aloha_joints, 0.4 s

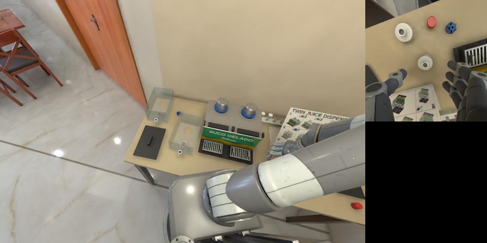R joints 91 38 24 119 -40 34 -99, 219 -435 128, 0 0 -100, 68 73 0, 97, tips 0 -60 176, 30 60 179, 0 60 179, -30 56 179. Torso joints 823. Base. Camera 11 145 921, 56 -8 -82, -15 -99 0
[1.582, 0.663, 0.420, 2.077, -0.696, 0.588, -1.723, 0.64, 0.000, -0.060, 0.176, 0.030, 0.060, 0.179, 0.000, 0.060, 0.179, -0.030, 0.056, 0.179, 0.823, 0.000, 0.000, 0.000]

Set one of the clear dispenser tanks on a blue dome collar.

[1.659, 0.420, 0.548, 2.163, -0.546, 0.754, -1.781, 1.00, 0.000, -0.093, 0.176, 0.030, 0.091, 0.178, 0.000, 0.091, 0.178, -0.030, 0.091, 0.178, 0.823, 0.000, 0.000, 0.000]
